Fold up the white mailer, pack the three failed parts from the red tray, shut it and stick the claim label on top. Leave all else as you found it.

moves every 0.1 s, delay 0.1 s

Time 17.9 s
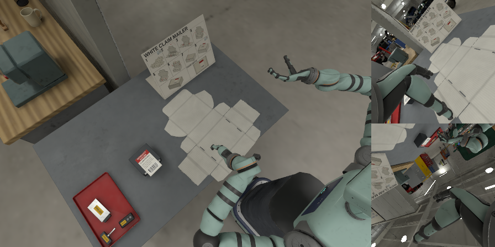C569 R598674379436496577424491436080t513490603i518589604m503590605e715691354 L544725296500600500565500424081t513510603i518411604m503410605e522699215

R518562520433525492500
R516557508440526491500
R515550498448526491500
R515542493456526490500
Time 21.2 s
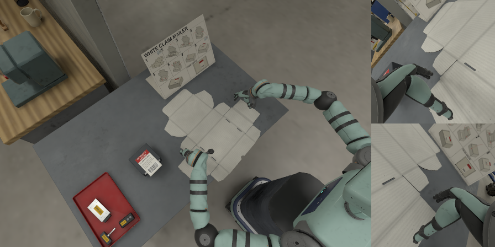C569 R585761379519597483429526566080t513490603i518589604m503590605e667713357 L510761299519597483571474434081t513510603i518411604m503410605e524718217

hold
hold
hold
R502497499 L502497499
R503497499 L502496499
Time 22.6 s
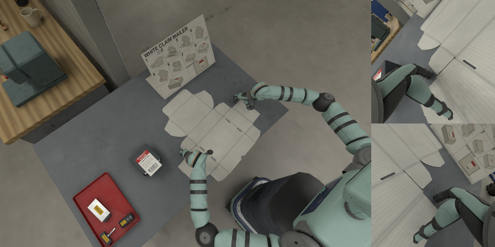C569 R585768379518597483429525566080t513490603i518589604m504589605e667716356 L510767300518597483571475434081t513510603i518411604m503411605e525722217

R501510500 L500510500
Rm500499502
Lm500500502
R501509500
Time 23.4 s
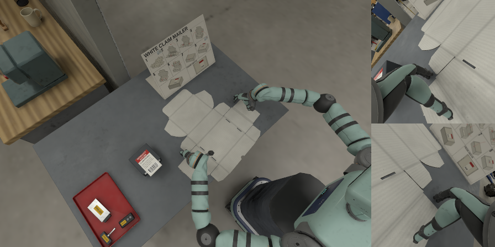C569 R585768379517597485429523566080t513490603i518589604m504590605e667717356 L510768300517597484571477434081t513510603i518411604m503410605e525722217

R507498495 L510498499
R509499492498501499500 L511499497
R511500488498502499500m499497500 L509499494499502498500m502501500
R517500483499503499500 L510500490499503499500m502502500
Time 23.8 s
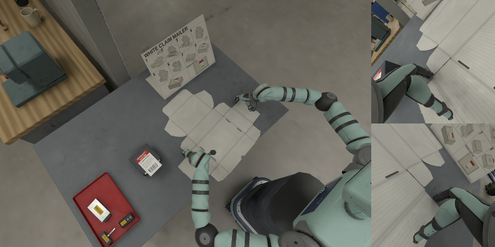C569 R588767377518597483429525566080t513490603i518589604m504592606e670716357 L513767299518597483571475434081t513510603i518411604m503408606e525722216

R522500477499503499500m500496500 L513500487499503499500m501503500
R525499473499504499500m500496500 L516499485499504499500
R527499470499505499500 L517499483499505499500m500504500
R526499471499504499500 L516499484500505499500
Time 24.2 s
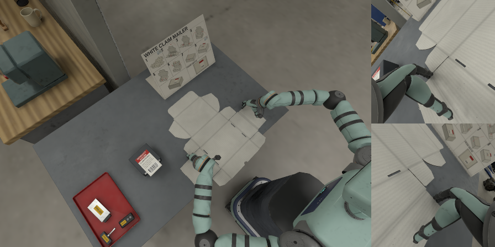C569 R597767367517597482433525570080t513490603i518589604m503589606e679715359 L519767294517597481567475430081t513510603i518411604m504409606e524721211

R523499475499503499500 L514499486500504499500
R517499481498503499500 L510499490e501503494
R511499487 L507499494499501500500m499500500
R506499494499501500500m501500500
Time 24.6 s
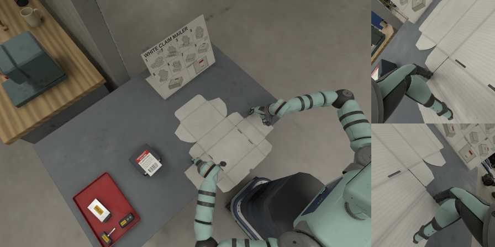C569 R606767357517597481437526573080t513490603i518589604m503589606e687713359 L524767289517597481563475427081t513510603i518411604m504411606e524721205

L501500498
L501500499500501499500
hold
Lm500500499
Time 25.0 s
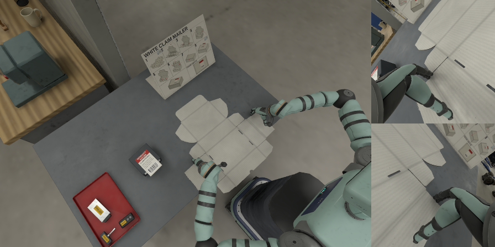C569 R606767356516597480437526574080t513490603i518589604m504589605e688713359 L525767288517597480562474426081t513510603i518411604m503411605e524721205

Rm500500499
hold
R500500499m499501500
Lm500500501
L500499499
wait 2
R497482503500500501500 L500488500
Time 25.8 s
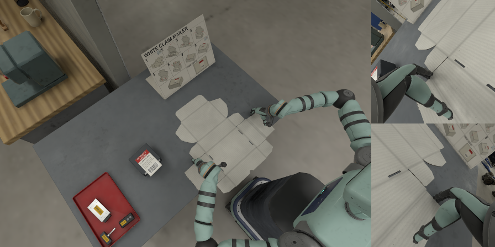C569 R606767356516597480437526574080t513490603i518589604m503590605e688713359 L524767288517597480562474426081t513510603i518411604m503410605e524721205

R493467508499500503500 L500478501
R490474512496501508500 L504476502501501501500
R488490514494502513500 L510480504502503501500
R487498516493502516500 L517488506502505501500
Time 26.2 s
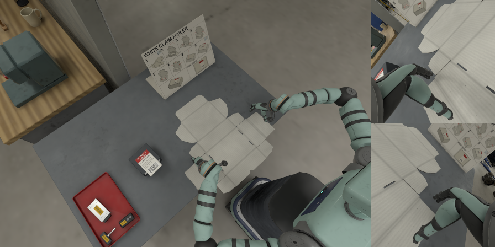C569 R603758360510597477436524573080t513490603i518589604m503590605e688709360 L525760289516597481562475425081t513510603i518411604m503410605e523717205

R486500518493502517500 L522495507503506502500
R485501518493502517500 L523498507504507502500
R485502518493502517500 L524500507505508502500
R485502518493503517500 L524500507505508502500
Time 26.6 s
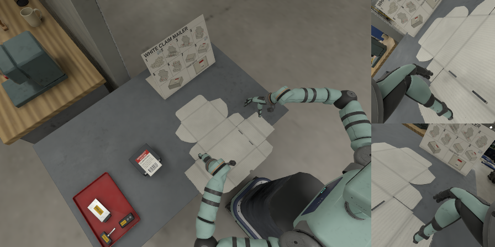C569 R595758367487593466433517573080t513490603i518589604m503590605e692715359 L533757292512598484555480419081t513510603i518411604m503411605e523718208

R484501517494503517500 L525500507504508502500
R484502517494502517500 L525500507504507502500
R485503518493502516500 L524500507504507502500
R485502518493503516500 L524500506504508502500
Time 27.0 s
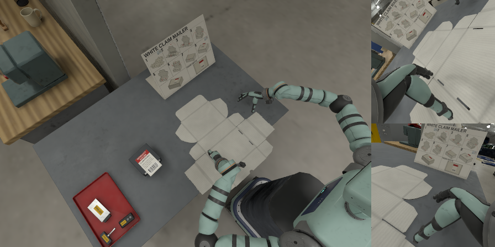C569 R587759375463583458433508574080t513490603i518589604m503590605e691723357 L544758296506599490546488412081t513510603i518411604m503411605e524721211

R484502517494503517500 L524500506505508502500
R484502517494503517500 L524500507505507502500
R484502517493503517500 L524500507504507502500e506514511
R484504516493503517500 L523501506504508502500
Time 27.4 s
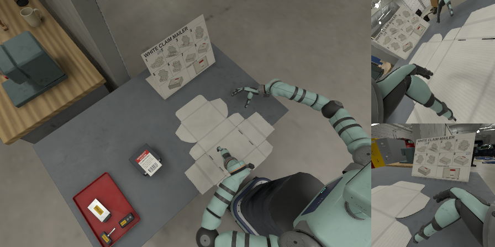C569 R579760383443566451434500575080t513490603i518589604m503590605e686732353 L554759300502600496536495407081t513510603i518411604m503411605e526725215

R485507515494503516500 L520503505504507501500
R489519511496502511500 L513511503503504501500
R492529506497502507500 L507519501
R496521501 L503513499
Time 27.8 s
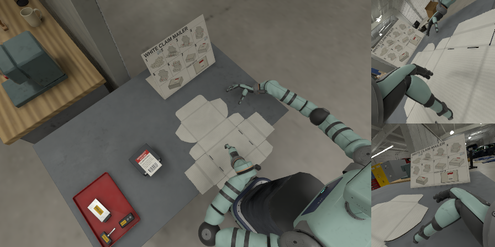C569 R573764390430548447437493578080t513490603i518589604m503590605e674741347 L562762303499600501527501404081t513510603i518411604m503411605e528731218

R499507498 L501503499
hold
hold
hold
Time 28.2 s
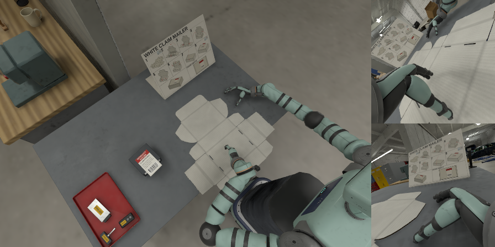C569 R571770391428545448438492578080t513490603i518589604m503590605e670744345 L563765303499600501527502404081t513510603i518411604m503411605e529733217

hold
L500499499
R501497498 L499499499
hold
R501498498
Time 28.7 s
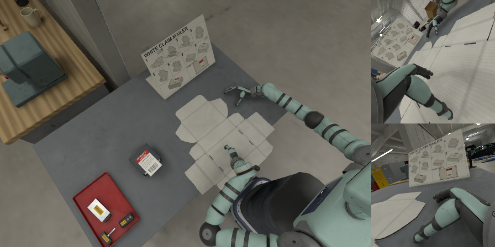C569 R571769391428545448439492579080t513490603i518589604m503590605e670744345 L562765303499600501527501404081t513510603i518411604m503411605e529733217

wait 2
Rt504502501i500502499
Rt528520501i501508497m500507499
Rt547546491i503521488m501518496
Rt544567474i504529480m501527489
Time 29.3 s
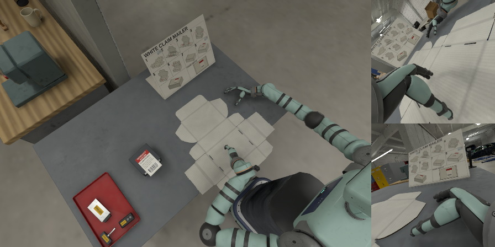C569 R571769391428545448439492579080t531500605i518593603m503594605e670744345 L562765303499600501527501404081t513510603i518411604m503411605e529733217

Rt513574461i504523481m501526486
Rt488555468i502512488m500519486
Rm500511491
Rt491509494i499500500m500504496
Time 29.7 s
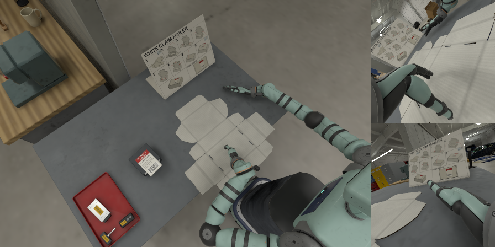C569 R571769391428545448439492579029t557579567i522617585m504625589e670744345 L562765303499600501527501404081t513510603i518411604m503411605e529733217

Rt496496504i495483513m499482512
Rt493483510i492457522m499441517
Rt485472509i494435516m501417489
Rt475464500i497448505m502434465
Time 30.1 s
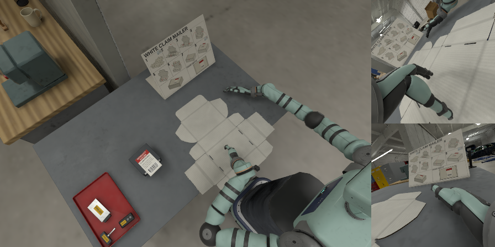C569 R571769391428545448439492579000t546574573i515586605m503586605e670744345 L562765303499600501527501404081t513510603i518411604m503411605e529733217

Rt476469494m503469464
Rt485481495i500491498m501493482
Rt492493496i500496499m500498493
Rt495498498i500498499m500500495
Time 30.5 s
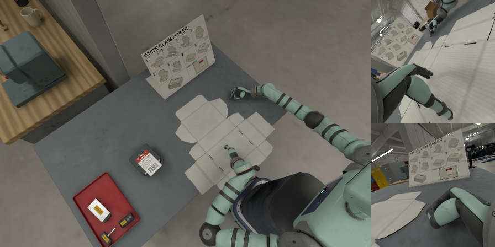C569 R571769391428545448439492579000t522539570i514543605m505537567e670744345 L562765303499600501527501404081t513510603i518411604m503411605e529733217

R500500498t497499499i500498499 L500503500500501500500
R499503498t499499499 L499510501
R499503498t499499499i500501500 L499512500502501501500
R500500498500501500500i500501500 L501507498506501505500
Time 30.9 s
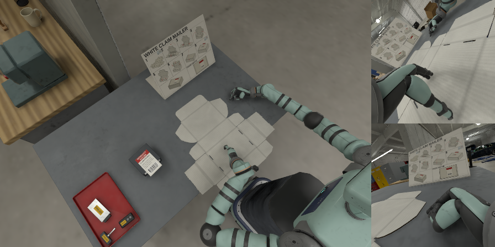C569 R571771390428545448439492578000t518537568i515539604m505537563e669744344 L562769303499600502526502403081t513510603i518411604m503411605e530735217

Ri500501500 L503501497509500508500
Ri500501500 L503498497510500508500
R495498494i500501500 L502499497508500506500
R482498484i500501500
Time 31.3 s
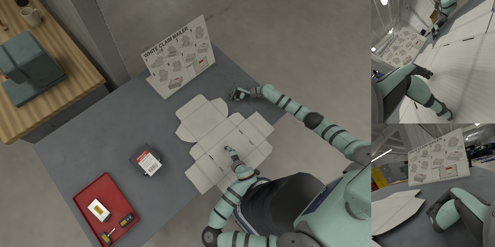C569 R571771390427545448439492579000t518536568i515538604m505537563e669744344 L562769303489598514524516404081t511511603i518411604m503411605e532739213

R478496480497500502500i499503501 Lt502500500
R484492485490500505500
R489490490486500507500i500501501 L500501500499500498500t502500500
R491489491485500508500i500501500 L499502501495500495500
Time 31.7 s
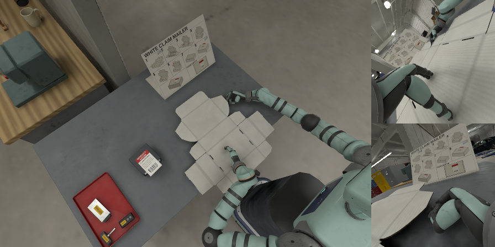C569 R563769383425536444439497580000t518537568i515539604m505537563e666745342 L562769303488598515524517404081t512511603i518411604m503411605e532740212

R493489493488500506500i500501500 L498503501492500493500t503499501
R497491496i499500500 L498505501491500493500
R500489498501498501500i500501500 L499507501493499494500m501500500
R501486500503496500500 L500508500
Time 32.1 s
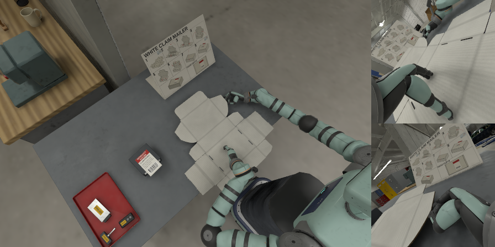C569 R560765381424523440439504579000t518537568i514540604m505537562e662746341 L562770303498600503525504403081t513511603i518411604m503410605e531737215

R502479500505494500500i500499500 L501509499498500499500
R502470500507490499500i500501501 L501509499
R503469499507489498500i500499500
R503475497506490498500i499500500 Lm501501502
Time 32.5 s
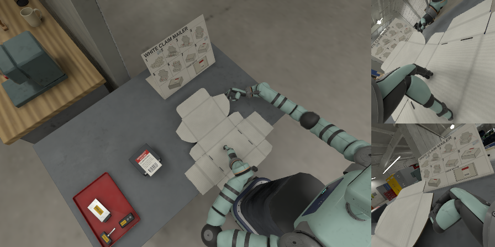C569 R561755381431529433430498571000t518537568i514541605m505537562e662741344 L562770303499600503525503403081t512511603i518411604m503410604e531737216

R503479496505491498500i500499500
R503481496505491498500 Lm502500503
R504478494506489497500
R507472491507487496500 Lt503498501
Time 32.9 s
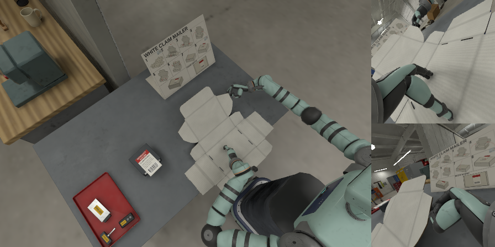C569 R563747379443537427420495560000t518537568i514541605m505537562e661734347 L562770303498600503525503403081t512511603i518411604m503410605e531737216

R509471487507486495500
R510474483506485494500
R511477481505484493500
R511480479505484492500e498479507
